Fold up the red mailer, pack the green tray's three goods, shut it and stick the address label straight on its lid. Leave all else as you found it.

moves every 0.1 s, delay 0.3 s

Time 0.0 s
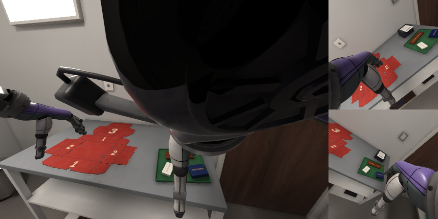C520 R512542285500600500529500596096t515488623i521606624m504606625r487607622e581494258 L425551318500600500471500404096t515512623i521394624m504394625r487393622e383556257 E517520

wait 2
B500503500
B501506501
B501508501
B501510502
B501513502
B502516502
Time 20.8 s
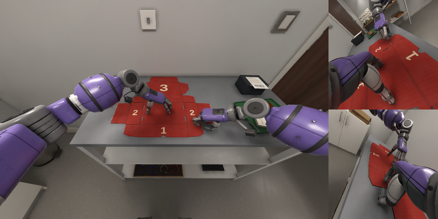C548 R546608320481598507408479533011t517528606i517565607m506544575r490540566e619554252 L495604341503600502400503491096t515510624i521398625m504399625r488397622e422557286 E500548

R492484501t501501500 Lt500494502i500501500m500500501
R489477501e502491505 Lt500494502
R485477501t502504498 Lt500493502
R481479502t503504497 Li500499500
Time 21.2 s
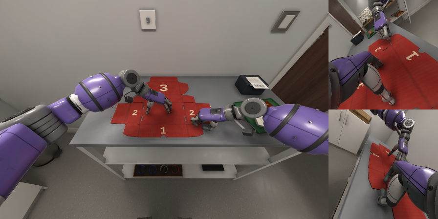C548 R544606320481598507408480533014t516526608i517565607m506544575r490540566e618553253 L495604341502600502400502491096t515511623i521399626m505400624r488397622e422557286 E500548

R478482502t503505497 Lt501493502
R475488501t502505498 Lt501494502
R474492501 Lt501495502i500499500m499499502
R474497501
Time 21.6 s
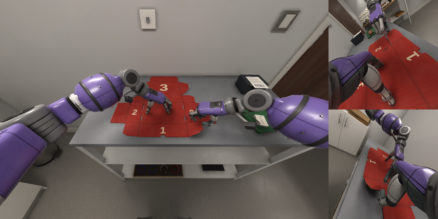C548 R539596320481598507408479533013t517526606i517565607m506544575r490540566e618550256 L495604341502600502400502491096t514511623i521400626m505400623r488397622e422557286 E500548

R474500501t501500502
R474505501t500499503 Lt501492502i500501500
R475509501t500497504
R479515501t499495504 Lt501493502
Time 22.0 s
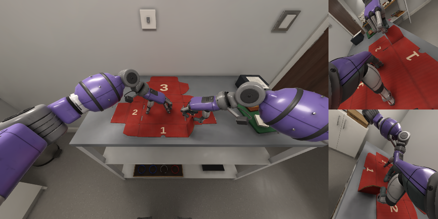C548 R530592320481598507408479533008t518532603i517565607m506544575r490540566e615551260 L495604341502600502400502491096t514511623i521399626m505399624r488397622e422557286 E500548

R482519502 Lt501494502i500499500
R484523502t499498501e490510506 Lt501495502
R486520502
R497498507 Lt501491502i500501500
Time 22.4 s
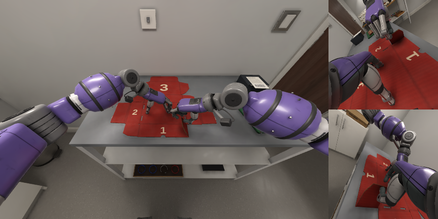C548 R519596320481598507408479533010t518529607i517565607m506544575r490540566e609557266 L495604341502600502400502491096t514511623i521401626m505400624r488397622e422557286 E500548

R508477514t500499500 Lt501490503i500503501m499501502
R516472523500501500500
R519480529 Lt501492503i500502501m499500502
R523490537500502500500t500501499 Lt501493502i500501500
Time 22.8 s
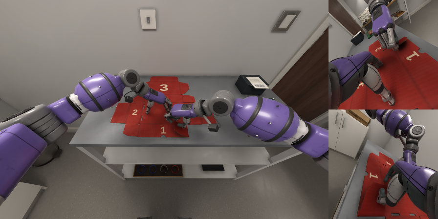C548 R515598321481598507408479533012t517528607i517565607m506544575r490540566e607557268 L495604341502600502400502491096t514511623i521399626m505399624r488397622e422557286 E500548

R526500542500503500500 Lt501494502
R527504545500503500500 Lt501495502i500499500
R527505545500503500500 Lm499499501
R527505545500503500500 Lt501496501i500498499
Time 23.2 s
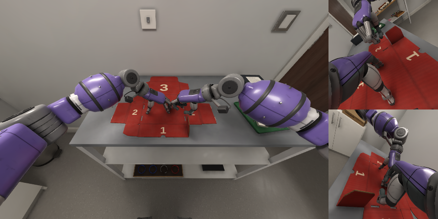C548 R524591334481598508409479535012t517528607i517565607m506544575r490540566e606554272 L495604341502600502400503491095t514510623i521401626m505400624r488397622e422557286 E500548

R526505543500503500500e484495517
R527506544500504499500 Lt501493502i499500500
R527510542500504499500 Lt501494502i500499500
R523524530
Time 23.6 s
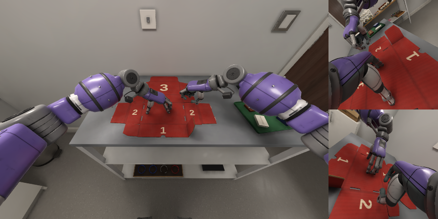C548 R534592350480598508410479538011t517528606i517565607m506544575r490540566e601555276 L495604341502600502400503491096t514511623i521400626m505400624r488397622e422557286 E500548

R518535518 Lt501495502i500499500
R511527508 Lt501492502i500501500m500500502
R504511503 Lt501493502
Lt501495502m499499502
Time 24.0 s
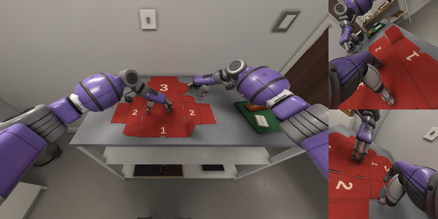C548 R546599367481598508412479542011t517528606i517565607m506544575r490540566e590555285 L495604341502600502400502491096t514511623i521400626m504399623r488397622e422557286 E500548

Li500498500
R500502502 Lt501496501
hold
R500504502500501500500
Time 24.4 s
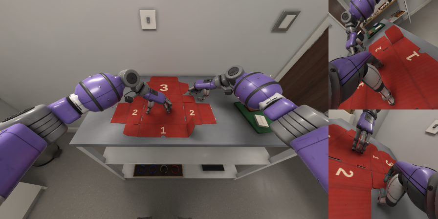C548 R547604368481598509412479542011t517528606i517565607m506544575r490540566e589556285 L495604341502600502400503491095t514511623i521401626m505400624r488397622e422557286 E500548

R499508502 Lt501494502
R498512502500501500500
R497514502 Lt501495502
R496511502 Lt501494502i500501500
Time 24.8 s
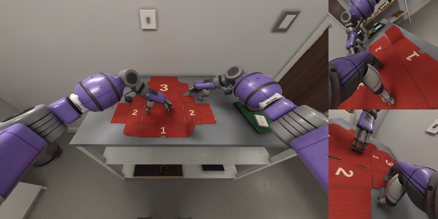C548 R547605368481598509412479543011t517528606i517565607m506544575r490540566e589556285 L495604341502600502400502491096t514511623i521399626m505400624r488397622e422557286 E500548

R495506503
R493506502 Lt501495501i500500501
R491506502 Lt501496501
R492501501
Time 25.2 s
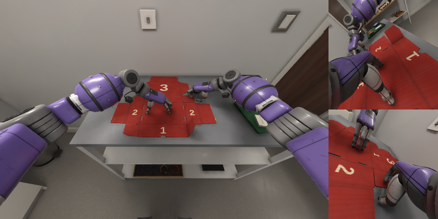C548 R546608369482598510412479543011t517528606i517565607m506544575r490540566e587557285 L495604341502600502400502491096t514511623i521399626m504399624r488397622e422557286 E500548

R491491501 Li500499500
R489482502
R486477502t503503499 Lt501495502
R482478501t503504498e503490502
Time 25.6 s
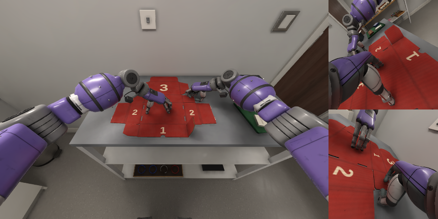C548 R544607369482598509412480543013t516527607i517565607m506544575r490540566e587557285 L495604341502600502400503491096t514512623i521400626m505400624r488397622e422557286 E500548

R478482501t504504498 Lt501496502
R474487501t504505498
R472492501t504505499 Lt501494502i500501500
R472497501
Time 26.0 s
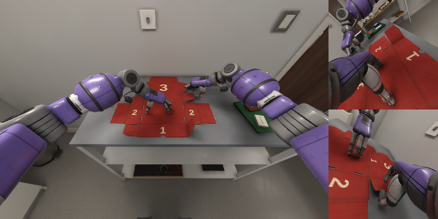C548 R540597369482598510412479543014t515526607i517565607m506544575r490540566e588553286 L495604341502600502400503491096t514512623i521399626m504400624r488397622e422557286 E500548

R472501501t503501502
R474505502t502498503 Lt501496501i500500501
R475509502t501496504
R478514501t500495504
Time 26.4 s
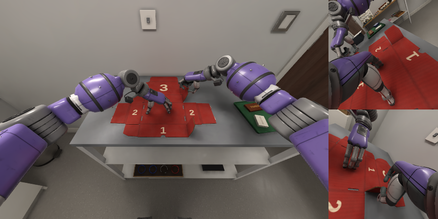C548 R531592369481598510412479543007t518532603i517565607m506544575r490540566e586552288 L495605341503600502400503491096t514511623i521399626m504400624r488397622e422557286 E500548

R480518501t499496503 Lt501495502
R483521502t499497502
R484523502t499498501
R490511499t499499500e498502500 Lt501496502
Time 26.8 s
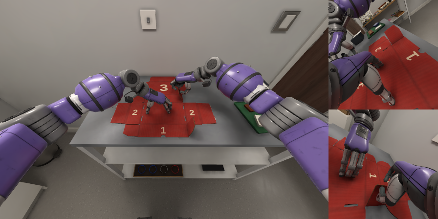C548 R520596369482598509412479543010t520530606i517565607m506544575r490540566e580555290 L495604341502600502400502491096t514512623i521399626m504400624r488397622e422557286 E500548

R502487493500501500500t499499500 Li500499500
R514473488500500500500t499500500 Lt501494502i500501500
R523475484500498500500t499500500 Lt500492503m500500502
R532485483499496500500t500501499 Lt500493502m500499501
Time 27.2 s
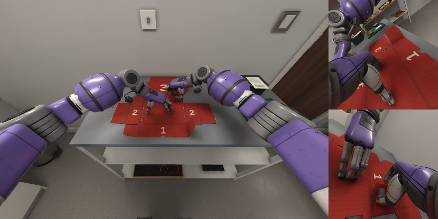C548 R515601368482598509412479543012t518527607i517565607m506544575r490540566e580555290 L496604341503600502400503491096t515511623i521399626m504400624r488397622e422557286 E500548

R539497482499494500500t500501499 Lt501494502m500499502
R545503481499493501500 Lt501495501i500500501
R546505480499493501500
R544505481499493500500e525497480
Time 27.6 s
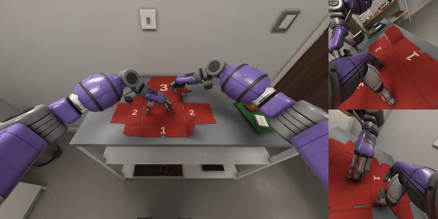C548 R526592361482598509411480540012t517527607i517565607m506544575r490540566e593553284 L495604341502600502400502491096t514511623i521399626m505400624r488397622e422557286 E500548

R544505481500492500500
R544505482500492500500 Lt500495502i500499500
R545508481499493500500
R539517486499495500500 Lt500496502
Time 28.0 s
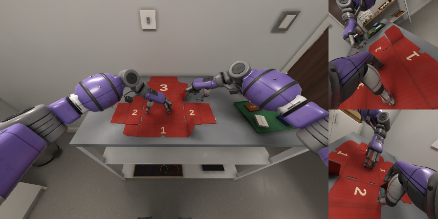C548 R545593351480598507407479531012t517528607i517565607m506544575r490540566e604553274 L495604341502600502400503491096t515512623i521400626m505400624r488397622e422557286 E500548

R531531491499497500500 Lm499498501
R518531497499498500500 Lt501494501i500501500m499499501
R508519500 Lt501494502
Lt501495502
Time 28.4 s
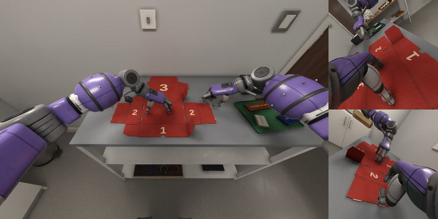C548 R562598344479598506405479522012t517528607i517565607m506544575r490540566e609555268 L495604341503600502400503491096t514511623i521399626m505400624r488397622e422557286 E500548

hold
Lt501496501i500500501m500498502
hold
hold
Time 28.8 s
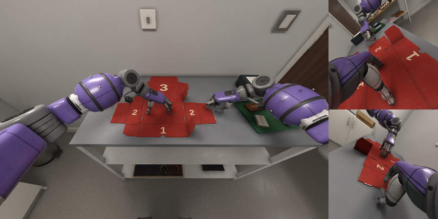C548 R566604343479598505405479521012t517528607i517565607m506544575r490540566e608556268 L495604341502600502400502491096t514511623i521399625m504400623r488397622e422557286 E500548

R500502503 Lt501495502
hold
hold
Li500499500
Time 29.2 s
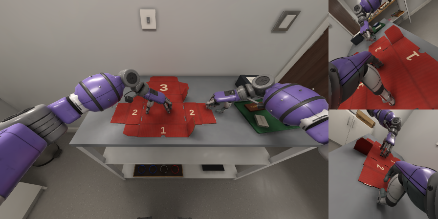C548 R566604343479598505405479521012t517528607i517565607m506544575r490540566e608556268 L495604341502600502400502491096t515512623i521399626m505400624r488397622e422557286 E500548

hold
R500502502 Lt500496501
R498508502
R496515501500499499500
R494513501
